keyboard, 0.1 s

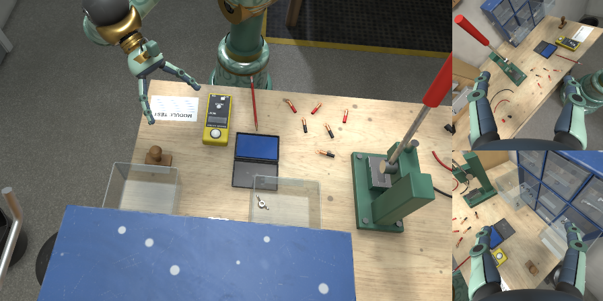R -73 466 324, 56 59 -59, -69 -7 -72, 83, tips 0 -50 96, 0 49 97. L 365 382 595, -48 56 -67, -57 38 73, 83, tips 0 50 96, 0 -49 97. Camera 775, 2 89 45, 100 -3 0

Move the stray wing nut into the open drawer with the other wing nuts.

R> f5 L> f6
